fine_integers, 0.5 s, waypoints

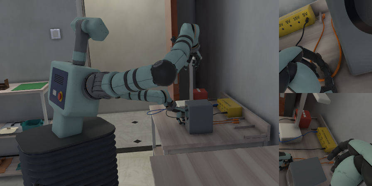R 507 -333 330, -14 24 -96, 98 14 -10, 37, tips 13 5 95, 13 74 96, 5 37 62. L 577 -212 -3, -8 -36 -93, -98 21 0, 0, tips 16 -31 90, 18 -42 92, 5 -37 59. Base. Camera -387 -1268 574, 52 81 -26, 83 -55 -6
50745,-33348,33038,-18959,-21570,-1380,3728,1272,525,9518,1261,7372,9608,474,3654,6232,57717,-21202,-282,17787,-21950,3447,0,1612,-3107,9030,1821,-4223,9162,527,-3702,5883,0,0,0

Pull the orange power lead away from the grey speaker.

50789,-33406,32997,-18957,-21567,-1382,3732,1276,524,9513,1265,7373,9604,496,3656,6265,56497,-20446,310,17795,-21941,3430,0,1524,-3715,8778,1715,-3598,8780,529,-3706,5367,2,-2,-1
